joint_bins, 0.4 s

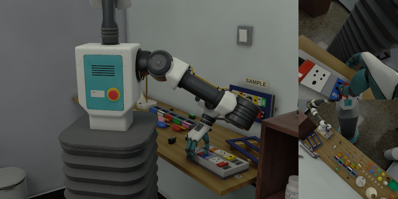R joints -23 62 127 89 -94 -101, 190 -319 58, 3 -3 -100, -69 72 -4, 59, tips 17 9 124, 23 82 125, 6 83 125, -10 40 66, -21 39 59. Torso joints 437. Base. Camera -1153 -377 682, 94 20 -27, 20 -98 -1

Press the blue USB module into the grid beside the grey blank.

127 134 130 132 132 129 119 128 134 128 128 121 128 128 124 128 128 128 128 128 128 128 128 128 128 128
